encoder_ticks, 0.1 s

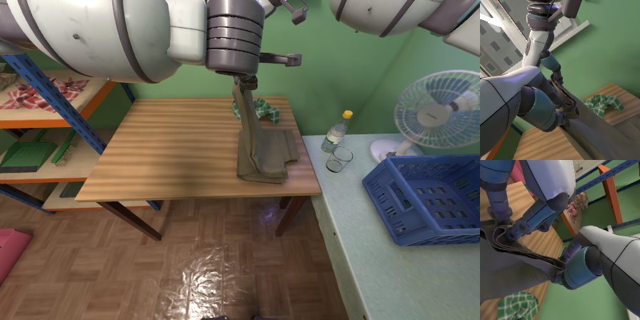R joints 125 37 -85 93 98 -54 -44, 826 -7 1164, 47 1 -88, -2 100 1, 0, tips 25 44 155, 30 65 155, 11 61 155. L joints 132 34 -97 127 39 -90 97, 696 -9 1143, 41 0 -91, -91 -3 -41, 0, tips 22 -44 154, 31 -64 155, 5 -59 153. Torso joints 437. Base. Head 0 52. Camera 212 0 1385, 62 0 -78, 0 -100 0
3465,2467,1085,3103,3167,1435,1543,0,25,44,155,30,65,155,11,61,155,3545,2435,948,3493,2494,1028,3155,0,22,-44,154,31,-64,155,5,-59,153,437,0,0,2048,2048,2636

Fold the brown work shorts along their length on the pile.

3461,2462,1083,3103,3161,1440,1547,0,26,85,137,29,39,143,7,49,148,3540,2443,945,3497,2487,1032,3154,0,26,-81,136,28,-37,142,7,-50,148,437,0,0,2048,2048,2636
